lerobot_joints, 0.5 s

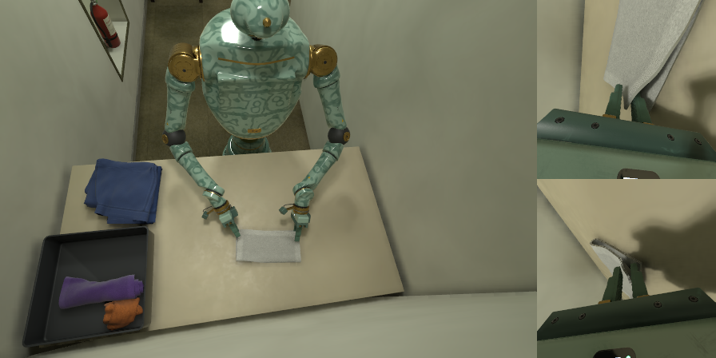R joints 21 21 -40 82 32 -37 125, 539 -110 29, 68 39 -61, -67 0 -74, 15. L joints 39 25 -65 75 15 -45 -14, 587 145 29, 74 -14 -66, -67 1 -75, 16. Torso joints 414. Base. Camera 812 -124 1186, -40 14 -90, 13 99 10
{"right_j1.pos": 20.8, "right_j2.pos": 21.0, "right_j3.pos": -39.7, "right_j4.pos": 82.4, "right_j5.pos": 31.5, "right_j6.pos": -36.6, "right_j7.pos": 125.1, "right_grip.pos": 14, "left_j1.pos": 39.3, "left_j2.pos": 25.3, "left_j3.pos": -64.8, "left_j4.pos": 74.6, "left_j5.pos": 14.9, "left_j6.pos": -45.3, "left_j7.pos": -13.6, "left_grip.pos": 15, "t1.pos": 413.9, "forward.pos": 0.0, "left.pos": 0.0, "turn_left.pos": 0.0}

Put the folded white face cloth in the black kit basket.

{"right_j1.pos": 17.9, "right_j2.pos": 23.8, "right_j3.pos": -38.7, "right_j4.pos": 86.5, "right_j5.pos": 31.8, "right_j6.pos": -36.8, "right_j7.pos": 125.4, "right_grip.pos": 14, "left_j1.pos": 36.2, "left_j2.pos": 28.0, "left_j3.pos": -63.8, "left_j4.pos": 80.1, "left_j5.pos": 13.4, "left_j6.pos": -47.5, "left_j7.pos": -11.8, "left_grip.pos": 15, "t1.pos": 413.9, "forward.pos": 0.0, "left.pos": 0.0, "turn_left.pos": 0.0}
